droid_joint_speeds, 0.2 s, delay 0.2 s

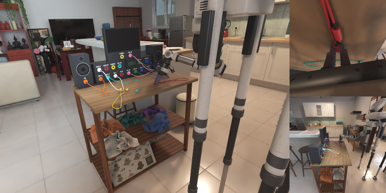R joints 76 57 -82 102 85 -86 -58, 712 -78 815, 9 52 -85, -99 17 0, 12. Torso joints 658. Base. Camera -242 671 1209, 77 -51 -39, -57 -82 -5

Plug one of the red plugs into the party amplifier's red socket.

[0.09, 0.00, 0.01, 0.24, -0.03, 0.00, 0.30, 1.00, 0.002, 0.000, 0.000, 0.00]
